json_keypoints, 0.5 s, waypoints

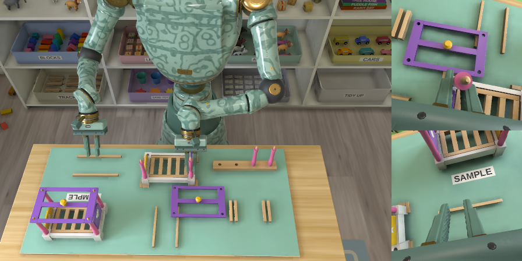R 509 -280 150, 57 9 -82, 14 -99 -1, 23. L 503 79 119, 55 7 -83, 14 -99 0, 12. Base. Camera 1188 224 1273, -59 -11 -80, -15 99 -2
{"right": {"points": [441.0, -290.4, 248.3, 506.1, -258.6, 150.4, 512.3, -300.7, 150.0]}, "left": {"points": [437.6, 70.8, 218.9, 505.6, 63.3, 119.0, 501.2, 95.5, 118.8]}, "base": [0.0, 0.0, 0.000]}

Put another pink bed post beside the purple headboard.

{"right": {"points": [441.3, -290.5, 248.1, 506.4, -258.6, 150.2, 512.5, -300.8, 149.8]}, "left": {"points": [438.1, 71.0, 205.6, 505.2, 69.5, 105.6, 502.5, 89.3, 105.5]}, "base": [-0.1, 0.1, 0.000]}
